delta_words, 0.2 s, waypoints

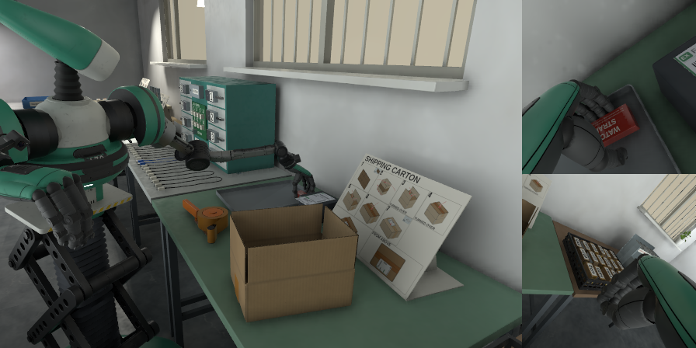R -262 249 465, 42 91 -5, 90 -42 -10, 0, tips 13 43 123, 22 50 125, 3 50 125, -13 51 122, -27 53 109. L 184 542 1378, 1 99 -12, -90 -4 -44, 54, tips 15 -13 124, 21 -81 125, 4 -82 125, -12 -82 122, -27 -84 109. Base. Camera 574, 0 31 95, 100 -1 0

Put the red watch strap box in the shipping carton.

R right 0t501501499i500498499m500498499r501500499l500500500 L up 1 tipaway 0 close 1t500500500m500500500r500500500 B500500500
